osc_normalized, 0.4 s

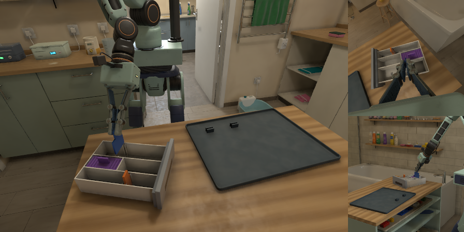R 579 -39 931, 61 -11 -78, -17 -99 0, 5. Base. Camera 984 144 1232, -83 -3 -55, -1 100 -5

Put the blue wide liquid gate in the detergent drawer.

[0.003, -0.001, -0.063, 0.000, 0.000, 0.000, 1.00, 0.000, 0.000, 0.000]
